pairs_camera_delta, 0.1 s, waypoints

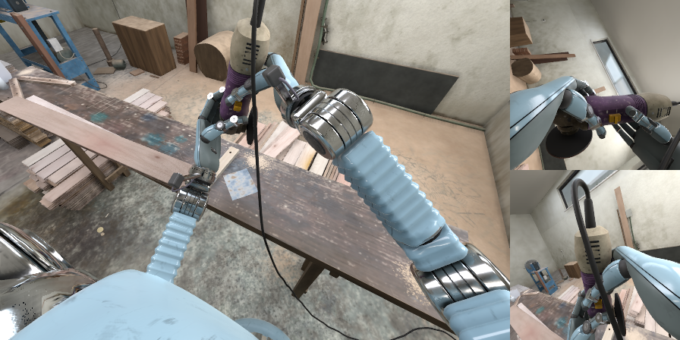R -35 -177 445, -85 14 51, 16 -85 50, 81, tips 17 43 130, 24 140 128, 6 141 128, -12 140 123, -27 142 107. L -45 -145 500, 86 -44 -27, 30 85 -43, 66, tips 14 -48 129, 24 -131 127, 6 -130 127, -12 -128 122, -27 -128 106. Camera 549, 0 -64 -77

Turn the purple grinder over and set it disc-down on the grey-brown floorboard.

R: position x=+0 y=+2 z=+1 rotation rx=-0.3 ry=+0.6 rz=-0.3 grip=+27 thumb thumb_x=-1 thumb_y=-18 thumb_z=-4 index index_x=+0 index_y=+20 index_z=-4 middle middle_x=+0 middle_y=+10 middle_z=-1 ring ring_x=+1 ring_y=+12 ring_z=+0 little little_x=+1 little_y=+9 little_z=+0 | L: position x=+2 y=-3 z=-5 rotation rx=+0.4 ry=+0.1 rz=+0.3 grip=-14 thumb thumb_x=+4 thumb_y=-19 thumb_z=-1 index index_x=-1 index_y=+18 index_z=-1 middle middle_x=+0 middle_y=+10 middle_z=-1 ring ring_x=+0 ring_y=+7 ring_z=+0 little little_x=+0 little_y=+2 little_z=+0
